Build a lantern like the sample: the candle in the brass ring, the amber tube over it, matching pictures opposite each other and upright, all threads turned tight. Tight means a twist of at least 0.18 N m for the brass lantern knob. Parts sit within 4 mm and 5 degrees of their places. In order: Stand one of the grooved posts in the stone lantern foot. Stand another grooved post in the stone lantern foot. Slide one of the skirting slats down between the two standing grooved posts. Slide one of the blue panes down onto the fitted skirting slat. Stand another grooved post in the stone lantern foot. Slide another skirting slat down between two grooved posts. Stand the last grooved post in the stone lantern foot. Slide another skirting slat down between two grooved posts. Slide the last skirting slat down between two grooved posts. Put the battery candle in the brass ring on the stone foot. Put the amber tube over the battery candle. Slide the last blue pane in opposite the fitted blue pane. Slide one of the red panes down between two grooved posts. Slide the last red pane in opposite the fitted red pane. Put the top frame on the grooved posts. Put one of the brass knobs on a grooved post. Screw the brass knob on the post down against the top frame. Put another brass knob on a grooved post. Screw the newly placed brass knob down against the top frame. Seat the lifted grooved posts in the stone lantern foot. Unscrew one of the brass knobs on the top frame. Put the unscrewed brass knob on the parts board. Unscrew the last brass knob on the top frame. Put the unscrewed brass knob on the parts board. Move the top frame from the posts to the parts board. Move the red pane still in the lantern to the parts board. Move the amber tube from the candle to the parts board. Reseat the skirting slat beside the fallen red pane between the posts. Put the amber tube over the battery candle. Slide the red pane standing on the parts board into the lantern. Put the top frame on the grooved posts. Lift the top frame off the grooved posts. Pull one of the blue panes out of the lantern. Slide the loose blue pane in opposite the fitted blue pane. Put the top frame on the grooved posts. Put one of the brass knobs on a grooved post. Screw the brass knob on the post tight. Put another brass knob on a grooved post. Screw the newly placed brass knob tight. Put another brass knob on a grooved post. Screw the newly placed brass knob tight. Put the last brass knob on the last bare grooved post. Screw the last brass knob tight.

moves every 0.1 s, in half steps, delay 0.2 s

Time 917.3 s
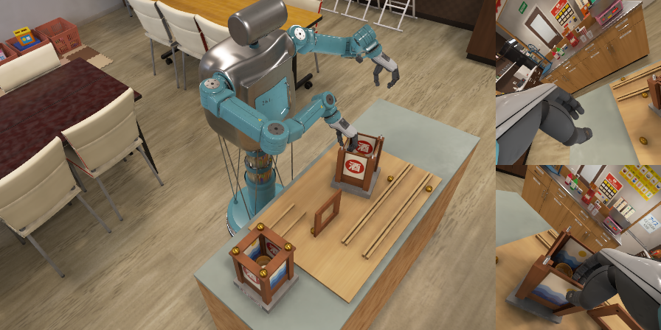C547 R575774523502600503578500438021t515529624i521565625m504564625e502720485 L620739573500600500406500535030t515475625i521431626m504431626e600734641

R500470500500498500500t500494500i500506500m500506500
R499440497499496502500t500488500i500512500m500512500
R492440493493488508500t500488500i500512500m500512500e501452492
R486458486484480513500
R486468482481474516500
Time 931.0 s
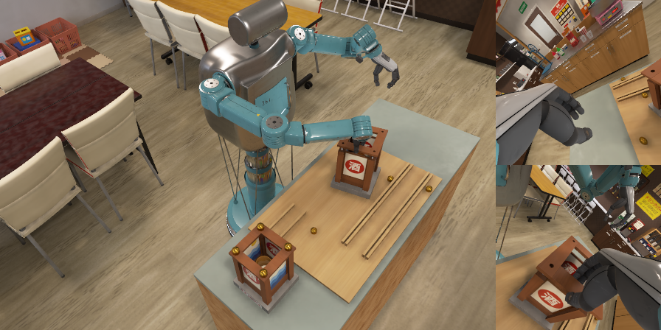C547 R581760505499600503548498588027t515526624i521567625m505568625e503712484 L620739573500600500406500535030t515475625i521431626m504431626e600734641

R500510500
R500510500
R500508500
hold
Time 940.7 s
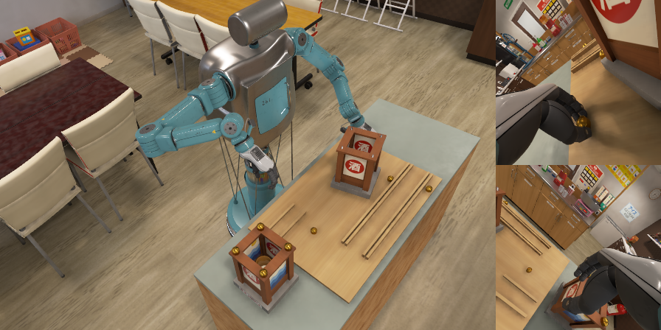C547 R491738454500600500572500431046t515516624i521577625m504577625e402705477 L610820562500600500408500539020t515474625i524440626m506438626e580761645

hold
Li498509497
hold
hold
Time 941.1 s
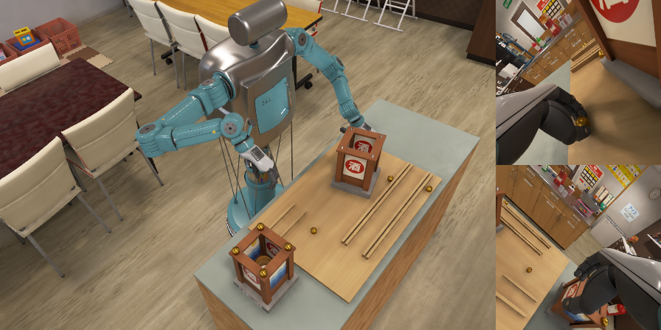C547 R491738454500600500572500431046t515516624i521577625m504577625e402705477 L610820562500600500408500539017t515471624i524441625m506438625e580761645

L502484501
L502466501
L501456498
L498462499
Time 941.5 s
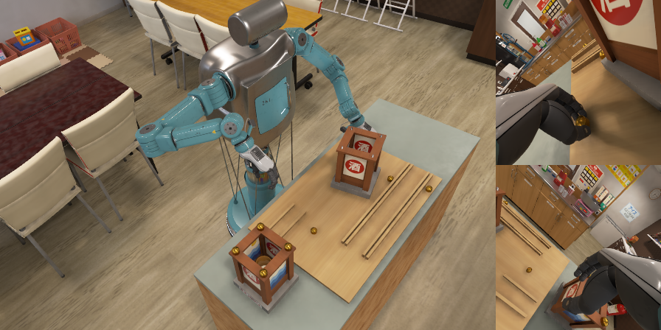C547 R491738454500600500572500431046t515516624i521577625m504577625e402705477 L610818562500600500408500539016t515471624i523441625m506438625e581760645

L500476500
hold
hold
hold
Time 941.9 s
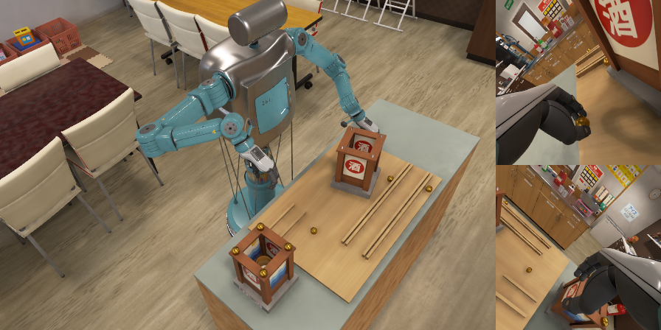C547 R491738454500600500572500431046t515516624i521577625m504577625e402705477 L610812562500600500408500539016t515471624i523441625m506438625e582758646

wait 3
L494464493500496500500t501481495e513490494
L487426489500494500500
L481402482502490501500
L476396480501488503500
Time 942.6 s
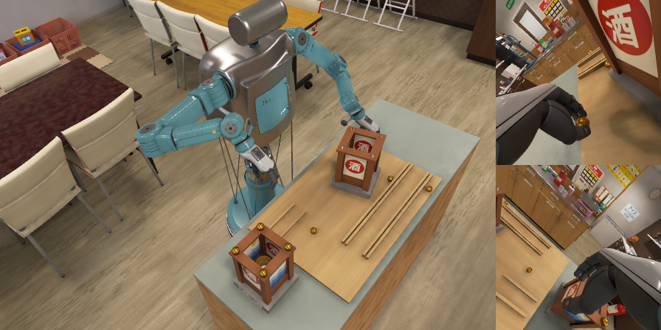C547 R491738454500600500572500431046t515516624i521577625m504577625e402705477 L610809562500600500408500538016t515471624i523441625m506438625e583758645

L472394474499488502500
L469398470502490501500
L468414472502492501500
L470432473502492501500e527474437
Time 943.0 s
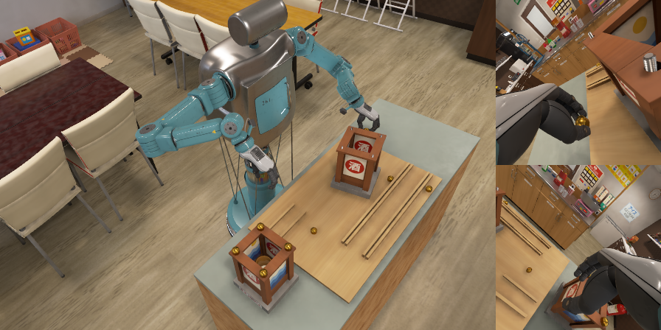C547 R491738454500600500572500431046t515516624i521577625m504577625e402705477 L604785557499600500405500530016t514471625i523441625m506438625e587757637

L470440471500494500500e560422451
L467444468499494502500e577378451
L465448469501492503500e565366444
L460446465501490503500e543374435
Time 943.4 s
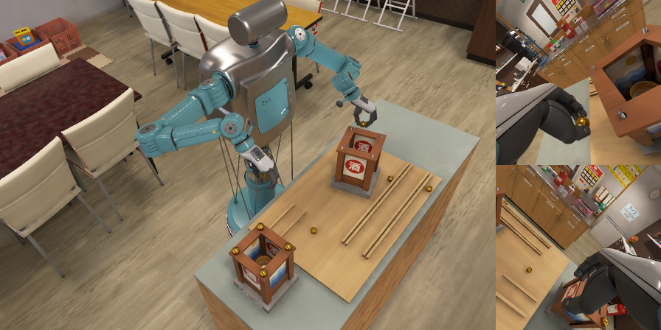C547 R491738454500600500572500431046t515516624i521577625m504577625e402705477 L597770551500600500403500525016t514471625i523441625m506438625e594749623

L452444458501490503500e523380421
L447446454499490502500e504392413
L457474462500492500500e496424434
L475512475e493464463
